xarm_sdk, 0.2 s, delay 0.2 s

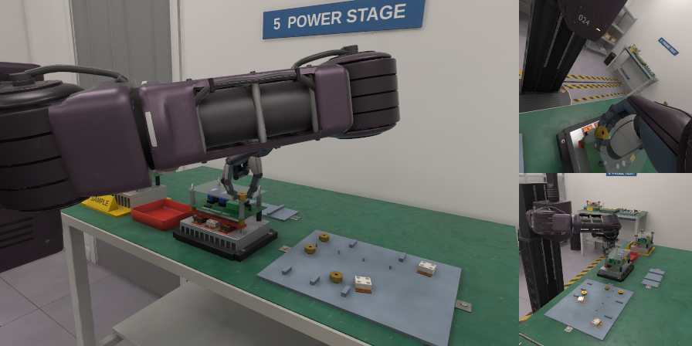R 444 -89 125, 0 0 -100, -56 83 0, 14, tips 11 26 104, 20 53 105, 6 52 105, -8 36 46, -18 35 43. Base. Camera -59 -476 324, 80 55 -24, 57 -82 2
arm.set_servo_cartesian([443.7, -89.4, 124.7, 179.8, 0.0, -145.9])
arm.set_gripper_position(150)
arm.move_thumb(10.8, 25.8, 104.0)
arm.move_index(20.0, 52.9, 104.6)
arm.move_middle(5.5, 52.2, 104.8)
arm.move_ring(-8.1, 36.2, 46.5)
arm.move_little(-18.3, 34.9, 42.6)
base.move(0.0, 0.0, 0.0)

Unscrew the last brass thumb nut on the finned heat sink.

arm.set_servo_cartesian([444.9, -90.3, 123.8, 179.9, 0.1, -169.3])
arm.set_gripper_position(230)
arm.move_thumb(10.9, 22.5, 103.2)
arm.move_index(20.1, 57.8, 104.5)
arm.move_middle(5.5, 57.1, 104.9)
arm.move_ring(-8.1, 35.2, 47.5)
arm.move_little(-18.0, 34.9, 42.6)
